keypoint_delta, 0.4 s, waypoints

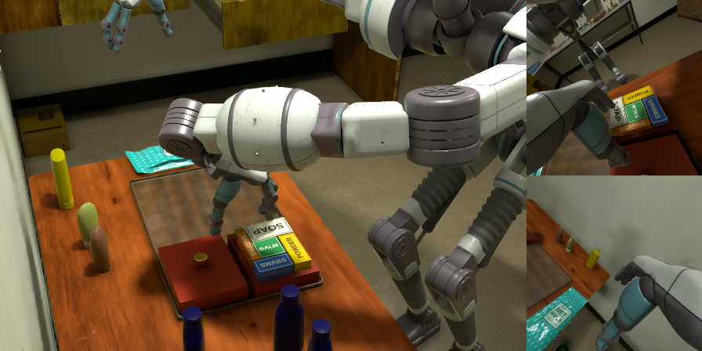R -295 681 1614, 0 100 0, -80 0 -60, 119, tips 21 -14 152, 30 130 154, 6 130 155. L -42 864 1132, -6 100 -4, -83 -7 -55, 101, tips 21 3 153, 30 -118 155, 5 -118 155. Base. Camera 972, 0 56 83, 100 0 0

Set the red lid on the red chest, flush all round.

R501499500 L433505450549506464475493548t500500500m500499500 B500500500
